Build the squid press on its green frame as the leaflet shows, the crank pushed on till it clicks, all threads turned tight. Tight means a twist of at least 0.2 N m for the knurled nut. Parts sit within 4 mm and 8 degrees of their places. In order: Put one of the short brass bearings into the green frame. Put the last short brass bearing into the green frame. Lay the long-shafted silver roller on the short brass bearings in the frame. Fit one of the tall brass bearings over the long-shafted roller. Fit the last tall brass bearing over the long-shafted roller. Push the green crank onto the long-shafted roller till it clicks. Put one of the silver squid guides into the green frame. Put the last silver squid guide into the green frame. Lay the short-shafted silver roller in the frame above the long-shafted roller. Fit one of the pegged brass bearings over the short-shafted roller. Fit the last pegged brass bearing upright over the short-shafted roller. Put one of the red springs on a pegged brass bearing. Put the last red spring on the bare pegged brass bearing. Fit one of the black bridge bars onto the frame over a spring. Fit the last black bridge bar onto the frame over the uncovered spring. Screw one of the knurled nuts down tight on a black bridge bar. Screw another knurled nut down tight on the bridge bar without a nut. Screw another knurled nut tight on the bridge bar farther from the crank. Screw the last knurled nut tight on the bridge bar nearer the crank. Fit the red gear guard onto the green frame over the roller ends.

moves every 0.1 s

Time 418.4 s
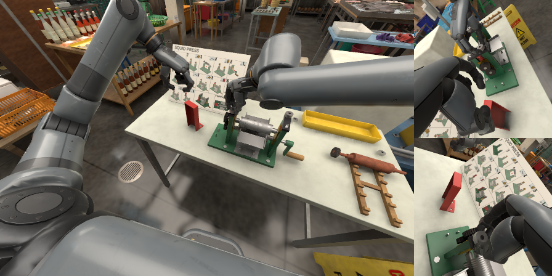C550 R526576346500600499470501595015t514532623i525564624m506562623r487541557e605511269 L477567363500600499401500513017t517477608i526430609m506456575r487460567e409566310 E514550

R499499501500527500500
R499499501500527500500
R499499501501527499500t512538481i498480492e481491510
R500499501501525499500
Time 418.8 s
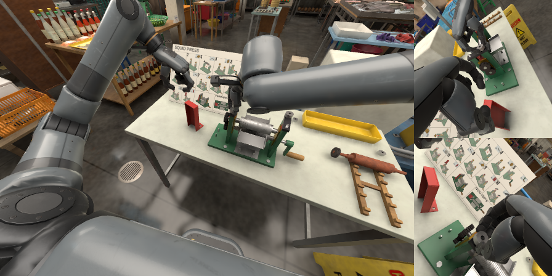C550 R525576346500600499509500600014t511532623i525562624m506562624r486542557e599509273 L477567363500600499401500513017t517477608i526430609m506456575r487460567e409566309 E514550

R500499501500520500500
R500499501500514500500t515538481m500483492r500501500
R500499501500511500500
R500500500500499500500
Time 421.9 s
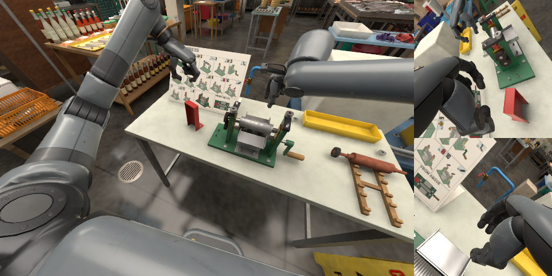C550 R565579362500600499523501597037t516520623i526574624m506573624r487541566e610514264 L481567380500600499401500513017t517477608i526430609m506456575r487460567e422561318 E514550

R545521518501499500500e510513496
R544520518501498500500e508513498
R545520517e506513500
R544520517500499500500
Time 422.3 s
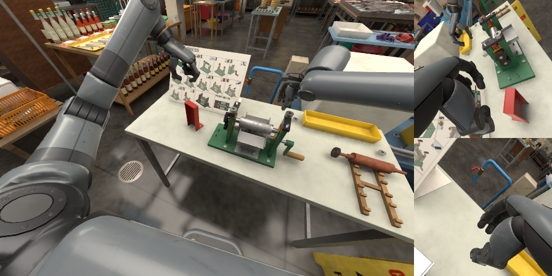C550 R582587369500600499520501598037t516520623i526574624m506573624r487541566e614520263 L481567380500600499401500513017t517477608i526430609m506456575r487460567e422561318 E514550

R544520518
R545520518501499499500
R545520518501499499500
R544520517500499500500
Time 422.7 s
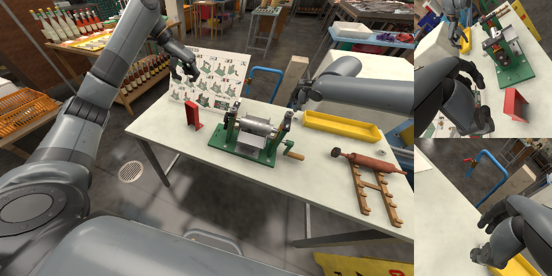C550 R601596377500600499519501598037t516520623i526574624m506574624r487541566e614527266 L481567380500600499401500513017t517477608i526430609m506456575r487460567e422561318 E514550

R543519517500499500500e495516513
R539518516501499500500e494516513
R530514512501499500500e494513511
R520510508e495510508
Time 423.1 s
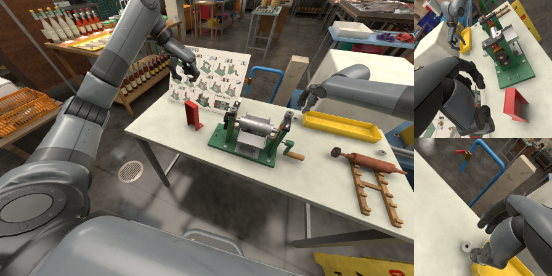C550 R618604384499600499517501599037t516520623i526574624m506574624r487541566e612533271 L481567380500600499401500513017t517477608i526430609m506456575r487460567e421561318 E514550

R510505504e497506505
Re499502501
R500499500500500499500
hold
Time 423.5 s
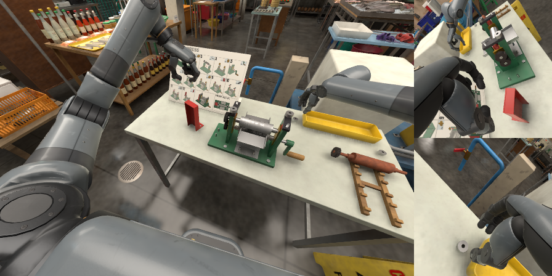C550 R620605385500600499517500599037t516520623i526574624m506574624r487541566e611535273 L481567380500600499401500513017t517477608i526430609m506456575r487460567e422561318 E514550

R500501500
R500507500
R499514500
R498523501500499500500
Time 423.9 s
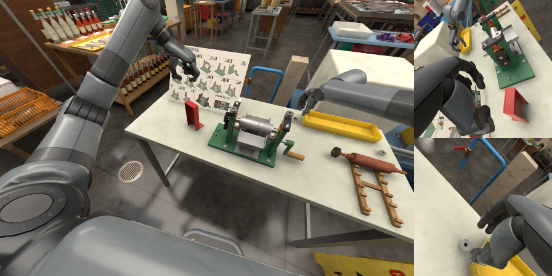C550 R620609385500600499517501599037t516520623i526574624m506574624r487541566e611536274 L481567380500600499401500513017t517477608i526430609m506456575r487460567e422561318 E514550

R498529501
R499529500
R500523500
R500517500
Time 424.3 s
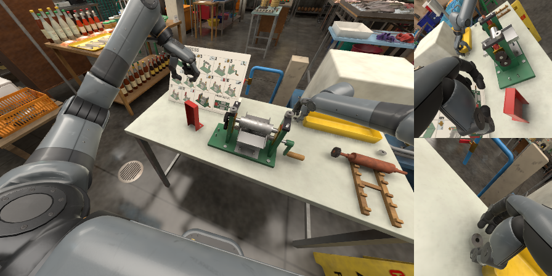C550 R619620385500600499516501599037t516520623i526574624m506574624r487541566e610542275 L481567380500600499401500513017t517477608i526430609m506456575r487460567e422561318 E514550

R500513500
R500507500
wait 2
Rt500502500i500499500m500499500
Rt500508500i499493500m500493500
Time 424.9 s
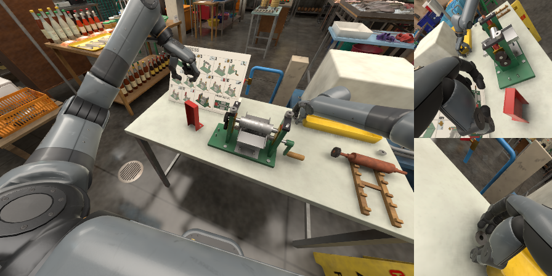C550 R619623385500600499516501599037t516520623i526573624m506573624r487541566e610544276 L481567380500600499401500513017t517477608i526430609m506456575r487460567e422561318 E514550

R500500500t500512500i499489500m500489500
Ri499490500m500490500
Rt501503500i500499500m500499500
Rt502508498i500497499m500499499r500500498
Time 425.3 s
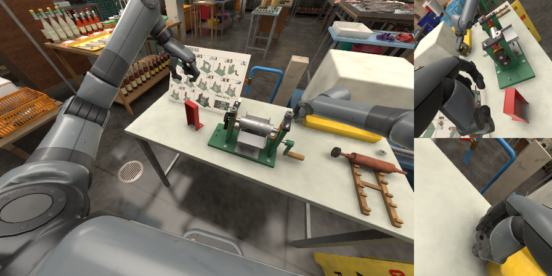C550 R619623385500600499516500599019t516529624i525565625m506563624r487541566e610544276 L481567380500600499401500513017t517477608i526430609m506456575r487460567e422561318 E514550

Rt502515495i500494497m500496497r500500497
Rt501515495i499492497
Rt501515495i499489497m500493498r500500497
Rt501511497i499490498m500494499r500500497
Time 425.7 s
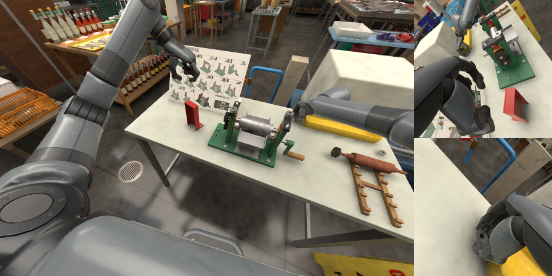C550 R619623385500600499516501599017t517532622i525566624m506564623r487541564e610544276 L481567380500600499401500513017t517477608i526430609m506456575r487460567e422561318 E514550

Rt501508498i499492498m500496499
Rr500500497
hold
R500499500t502510497m500497499r500501497
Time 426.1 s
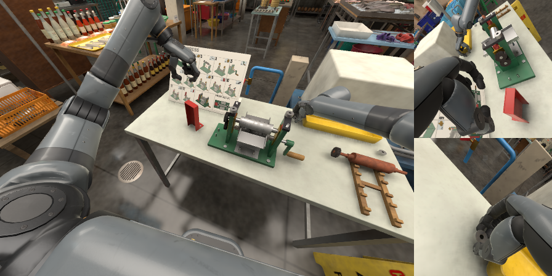C550 R619623385500600499516501599017t516531623i525565624m506563623r487541560e610544276 L481567380500600499401500513017t517477608i526430609m506456575r487460567e422561318 E514550

R498491499
R495481498
R486474496500494500500r500501499e504481494
R475471492500488500500
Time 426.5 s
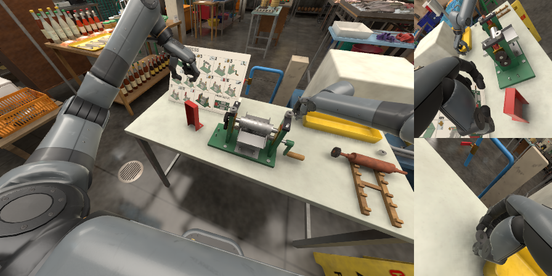C550 R617616384500600499513500599017t517531623i525565624m506563623r487542557e611540274 L481567380500600499401500513017t517477608i526430609m506456575r487460567e421561318 E514550

R465472489500484500500 L499499500
R460473488500482500500t501512497i499492498m500496499
R457474488500482500500t501514496i499491498m500495498
R456474487499482500500t502516496m500494498
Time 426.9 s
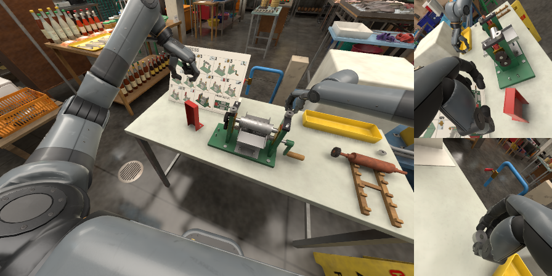C550 R600605379501600500488500599017t516531623i525565624m506563624r486542557e614533269 L481567380500600499401500513017t517477608i526430609m506456575r487460567e422560318 E514550

R457475487499482500500
R457474488500481501500i499489497e500488495
R458474487500481501500t502515495
R457474487499481500500
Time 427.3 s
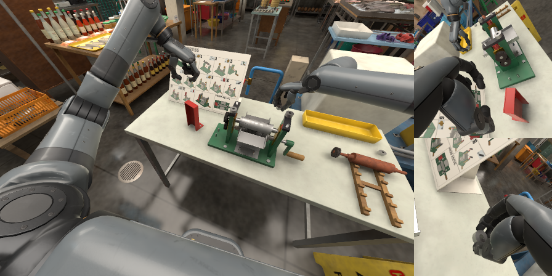C550 R582594374501600500461500592016t516531623i525565625m506563624r486542557e614528267 L481567380500600499401500513017t517477608i526430609m506456575r487460567e422560318 E514550

R457475487499482500500
R457474488499482500500
R457475488499482500500e492492507
R458475487500482501500e492492507
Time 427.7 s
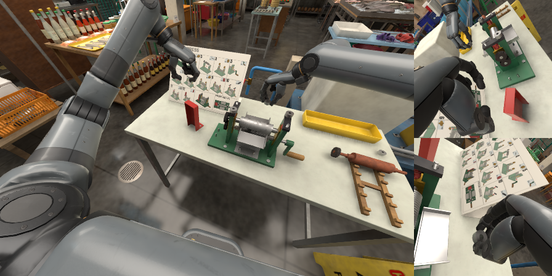C550 R566584369501600500440501580016t516531623i525565625m506563624r486542557e612525268 L481567380500600499401500513017t517477608i526430609m506456575r487460567e422560318 E514550

R458475487500482501500t501513496i499490497m500495498e491494508
R458475487500482500500t502514496m500494498e489495511
R458475488500482500500t501510497i499492498m500496499r500501499e487495513
R458475488499482500500e486496513 L500500500
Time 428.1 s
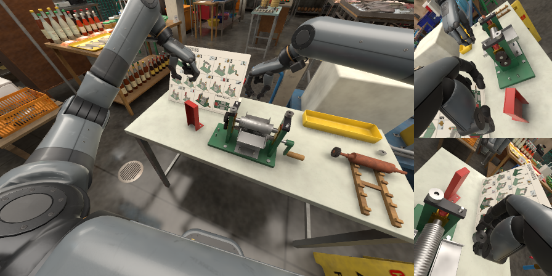C550 R547573364501600500421501561016t516531623i525565625m506563624r486543557e608522272 L481567380500600499401500513017t517477608i526430609m506456575r487460567e422560318 E514550

R462482488499483500500e486499514
R468490490500485501500e488500512
R479502494500490501500
R491512497
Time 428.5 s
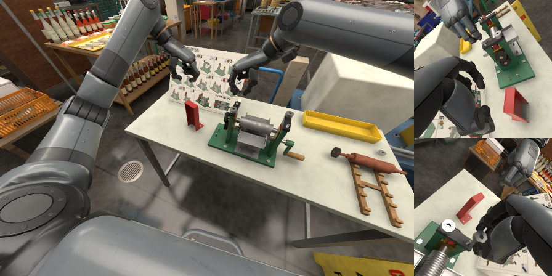C550 R532567359501600500409500541017t516531623i525565625m506563624r486543556e603523277 L481567380500600499401500513017t517477608i526430609m506456575r487460567e422561318 E514550

R497512499
R500505500
hold
hold
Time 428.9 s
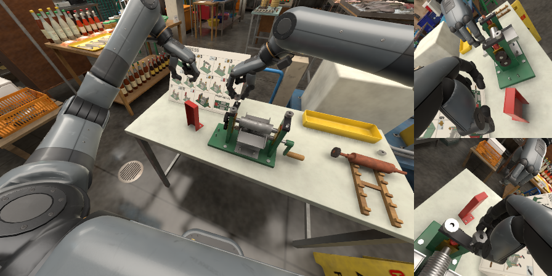C550 R531571359501600500408501539017t516531623i525565625m506563624r486543556e603524278 L481567380500600499401500513017t517477608i526430609m506456575r487460567e422561318 E514550

R501504500
R502508500
R502509500
R501507500499503500500
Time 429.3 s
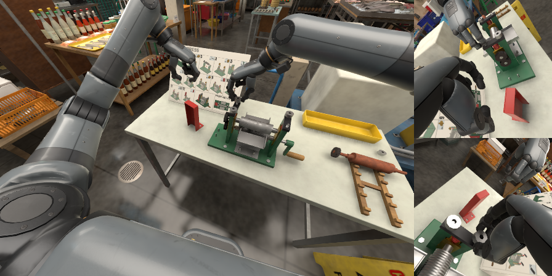C550 R531574359500600500408501540017t516531623i525565625m506563624r486543556e603525278 L481567380500600499401500513017t517477608i526430609m506456575r487460567e422561318 E514550

R500504499500518500500e503485491
R500501499500534500500e502469483
R500500499500541500500t502511497
R500500500500542500500t503513496m500496498
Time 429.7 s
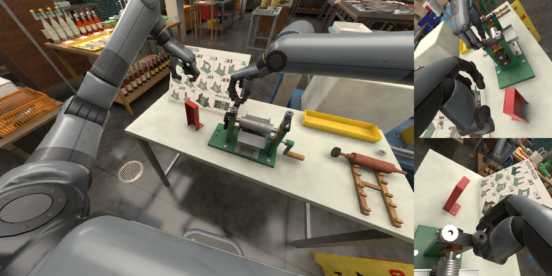C550 R531575359501600499432501573017t516530623i525565625m506563624r486543556e604515273 L481567380500600499401500513017t517477608i526430609m506456575r487460567e422560318 E514550

R500500500501542500500t503515495i499491497m500495497
R499500500501544500500t503517495i499490497m500494497e484478499
R499500500500549500500
R499500500500552500500m500495498e470484512
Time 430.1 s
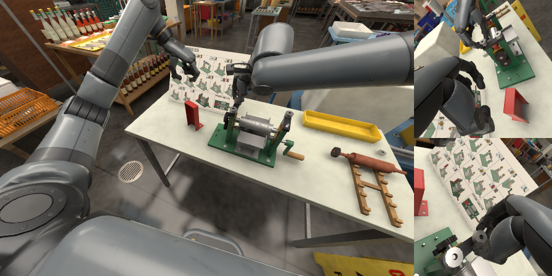C550 R531575359500600499501501600016t516531623i525565625m506562623r486543556e597506272 L481567380500600499401500513017t517477608i526430609m506456575r487460567e422560318 E514550

R499500501500555500500
R500500501500543500500e466490515
R500500501500522500500
hold
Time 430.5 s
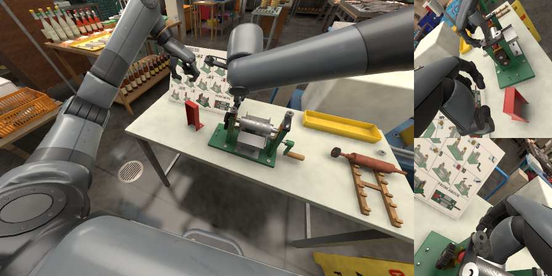C550 R532575359500600500549500587016t516530623i525564624m506562623r486543556e586502277 L481567380500600499401500513017t517477608i526430609m506456575r487460567e422561318 E514550

R500500501500501500500
R500500501
hold
Rt502509498i500495499m500498499
Rt501500500i500499500m500499500
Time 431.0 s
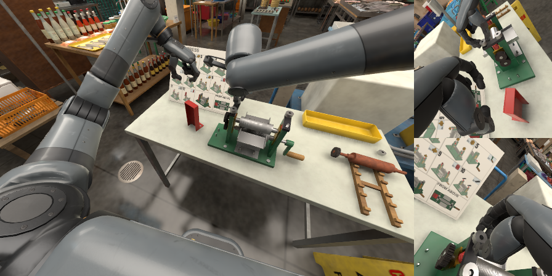C550 R531575359501600500549500587017t516529623i525564625m506562623r486543556e585501277 L481567380500600499401500513017t517477608i526430609m506456575r487460567e422561318 E514550

Rt500499500i500501500m500501500
R500500500499501500500t500499500i500502500m500502500
R499501505499499500500t500499500i500503500m500503500
R496501513500495500500t500498500i500503500m500503500
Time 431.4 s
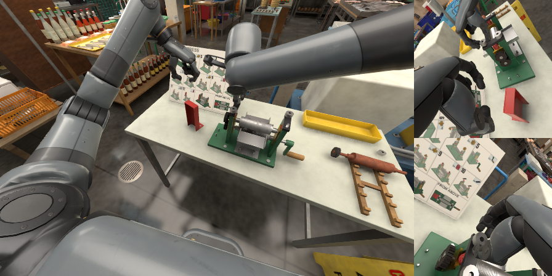C550 R531575360501600499548500588025t515524624i525567625m506565623r486543556e584502278 L481567380500600499401500513017t517477608i526430609m506456575r487460567e422561318 E514550

R498501520500493500500t501497500i500504500m500505501r500498504
R503502523500492500500t503500499r500499505
R510502521500491500500m500504501r500499505
R516502516500491501500t501510499r500499505
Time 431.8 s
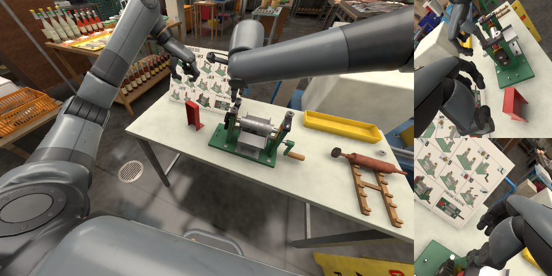C550 R532575368501600499537501593038t522515624i526570625m506570624r487542561e585505280 L481567380500600499401500513017t517477608i526430609m506456575r487460567e422561318 E514550

R518501506500492501500t498512499r500499505
R517501494501492500500t495511499r500499504
R512501483501491500500t493506499e518496486 L504499498
R502501477500490500500t493500500e515495486
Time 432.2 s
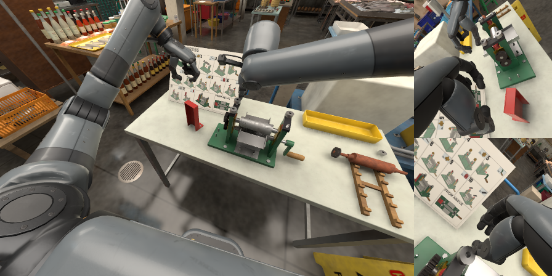C550 R536575365500600500526500597021t519533622i526570625m506570625r487541566e590505276 L481567380500600499401500513017t517477608i526430609m506456575r487460567e421561318 E514550

R491501478499491500500t494494501r500500501e509496490 L499499499
R483501484499491500500t496491502
R480501494500491500500t499490502 L497500500500499500500
R480501504500490500500t502492501 L497500500
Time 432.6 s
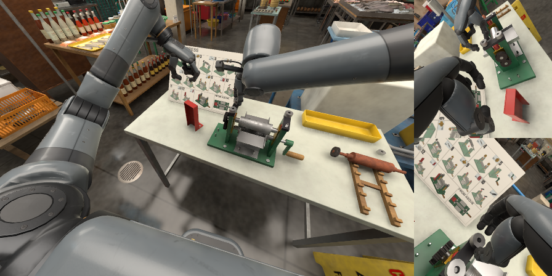C550 R531575361500600500513500599031t511522623i526570625m506570625r487541567e593504275 L481567380500600499401500512017t517477608i526430609m506456575r487460567e421561318 E514550

R485501514500491500500t504496501
R492500521500491500500t506500500
R501500522500491500500t506505500
R509501519500492501500t503511499 L501501501
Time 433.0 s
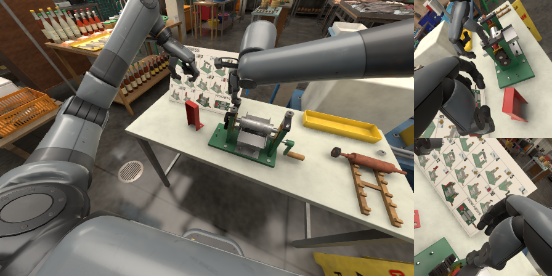C550 R528575368501600499500501600041t521513624i526570625m506570625r487541567e591507279 L481567380500600499401500512017t517477608i526430609m506456575r487460567e422561318 E514550

R516501511500492501500t499514499 L503501501
R519501500500492500500t496513499e514501491
R518502488500491500500t494507499e517498486 L504499500
R510501479500491500500t493501500 L503499499
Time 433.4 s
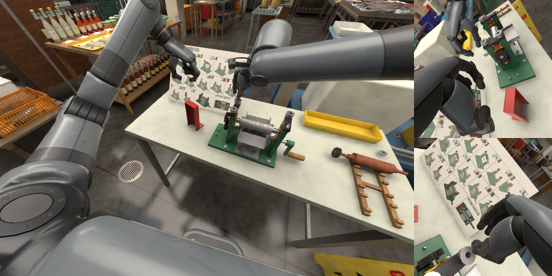C550 R534575367500600499489501599019t520535621i526570625m506570625r487541567e595508275 L481567380500600499401500512017t517477608i526430609m506456575r487460567e421560318 E514550

R501501476500491500500t494494501
R491501478500491500500t496489502
R483501486500491500500t499488502 L497499499
R479500498500491500500t502491501
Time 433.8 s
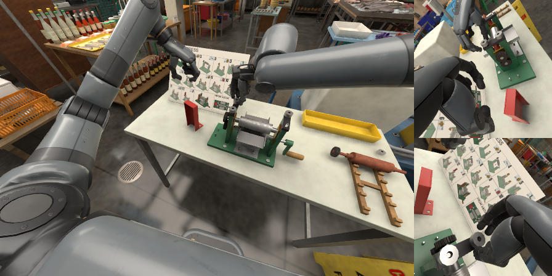C550 R530575360500600500476500597030t513523623i526570625m506570625r487541567e599508272 L481567380500600499401500512017t517477608i526430609m506456575r487460567e421561318 E514550

R481501509500491500500t503495501 L497500500
R486501518500491500500t504499500
R493501521500491501500t504504500 L500501501
R502501521500492501500t502510499e494506509
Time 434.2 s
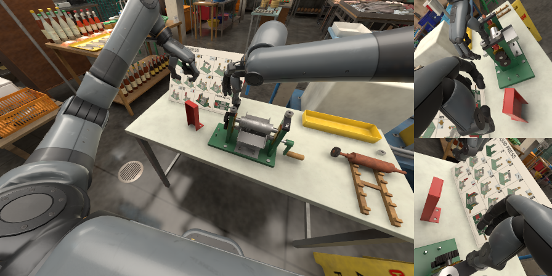C550 R525575367500600499464501593042t521512624i526570625m506570625r487541567e595511278 L481567380500600499401500512017t517477608i526430609m506456575r487460567e422561319 E514550

R510501515500492500500t498513499 L501501502
R518501506501491500500t495513499 L503501501
R521501495501491500500t493508499
R519501484500492500500t493502500 L504499499
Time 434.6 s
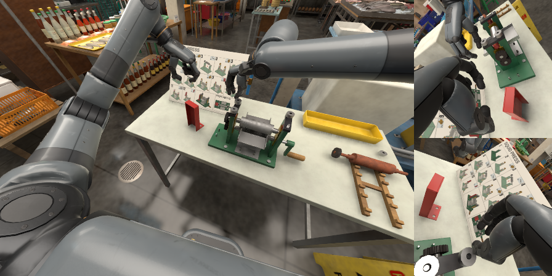C550 R530575367500600500453500588020t519534622i526570625m506570625r487541567e597512276 L481567380500600499401500512017t517477608i526430609m506456575r487460567e421561317 E514550

R511501478499492500500t494495501
R501502476499491500500t497489502
R491502482500491500500t500487502 L498499499
R483500491500491500500t503490502
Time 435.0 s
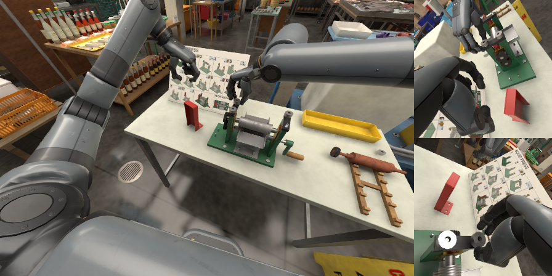C550 R529576360500600500442500582030t513523623i526570625m506570625r487541567e602513273 L481567380500600499401500512017t517477608i526430609m506456575r487460567e421561318 E514550

R479500502500491500500t504494501 L497500500
R480501511500491500500t504498500
R485501517500492500500t504504500e485507516
R494501519500492500500t502510499e488508514
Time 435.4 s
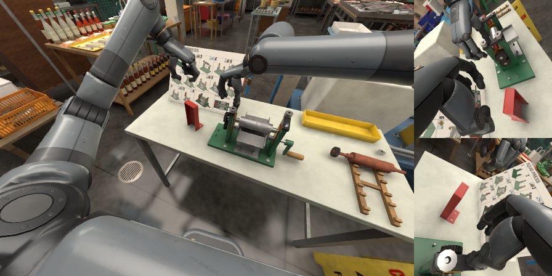C550 R523576363501600499434501575044t520510624i526570625m506570625r487541567e597516279 L481567380500600499401500512017t517477608i526430609m506456575r487460567e421561318 E514550

R504501517500492500500t498514499
R515502512500492500500t495513499
R522502502500491500500t494508499 L503501501
R523501490500491500500t493502500
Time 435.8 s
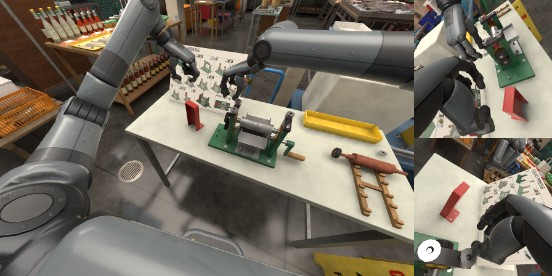C550 R527576366501600499424501565020t519534622i526570625m506570625r487541567e598520280 L481568380500600499401500512017t517477608i526430609m506456575r487460567e422561317 E514550

R520501482500492500500t494496501 L503499499
R512501478500492500500t496488502
R501502479499491500500t500484503
R489502483499491500500t503483503
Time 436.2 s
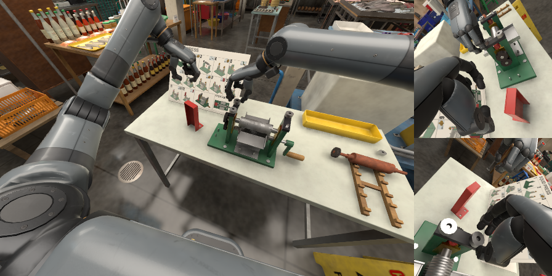C550 R529576359500600499416501555029t511524623i526570625m506570625r487541567e603521276 L481567380500600499401500512017t517477608i526430609m506456575r487460567e421561318 E514550

R480501492500491500500t506489502e492501507 L498499498
R477500503500492500500t505495501e485501513
R479501512499492500500t505500500 L497500501
R483500516500491501500t504509500
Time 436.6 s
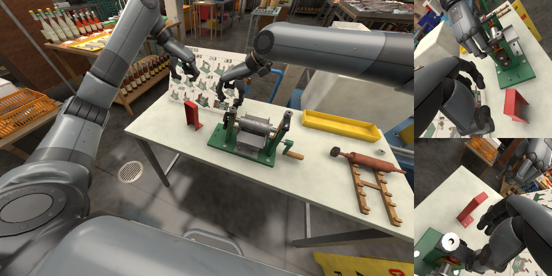C550 R522576361501600499410501544053t519501624i526570625m506570625r487541567e598523281 L481567380500600499401500512017t517477608i526430609m506456575r487460567e421561318 E514550

R492500518500493501500t502519500 L498501501
R504500518t498529500
R514500515501499500500t497535499 L496502503
R521501507t492538497
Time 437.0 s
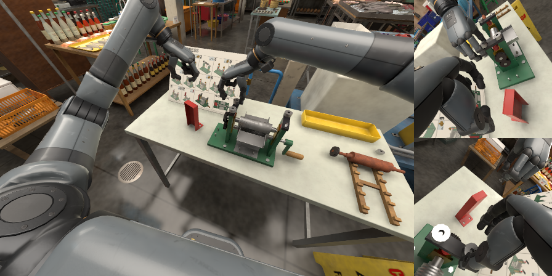C550 R525576365501600499409501541052t527501624i526570625m506570625r487541567e596526285 L480566380500600500401500512017t517477608i526430609m506456575r487460567e421561319 E514550

R520501496t492539495
R512500483t495531493e517495485
R500498478e513492486 L500499498
R487497480t501512497 L501498497
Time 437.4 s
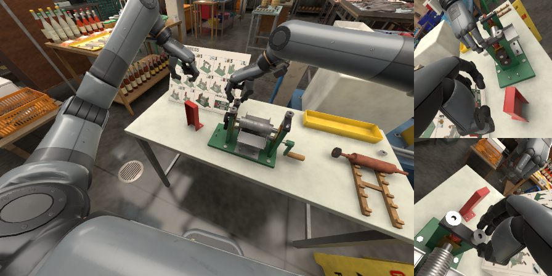C550 R531577359501600500409501540022t510532621i526570625m506570625r487541567e602525278 L481567380500600499401500512017t517477608i526430609m506456575r487460567e421561317 E514550

R476497488t505508498
R469498499t507511498
R469499511t509515497
R475499521t508521496 L495502502
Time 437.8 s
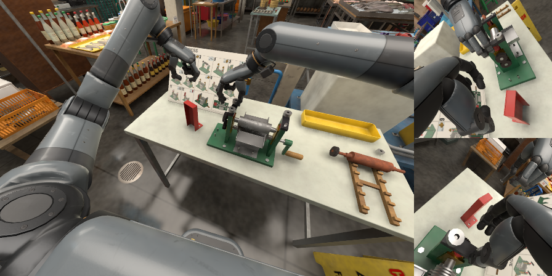C550 R522576360501600499409502541044t518510625i526570625m506570625r487541567e598524282 L481566380500600500401500512017t517477608i526430609m506456575r487460567e421561319 E514550

R487500525t504528495
R501500524t499537494 L496503504
R511500518t496542493e499501501 L495503504
R519500510t491544492
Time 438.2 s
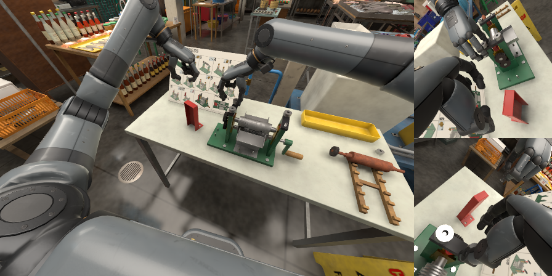C550 R526576364501600498409502541041t533513624i526570625m506570625r487541567e596526285 L480566380500600500401500512017t517477608i526430609m506456575r487460567e421561320 E514550

R519500501t488543490
R514499494t486536490 L501503505
R509498494t486529490 L502502504
R504497499t487521492 L501502503
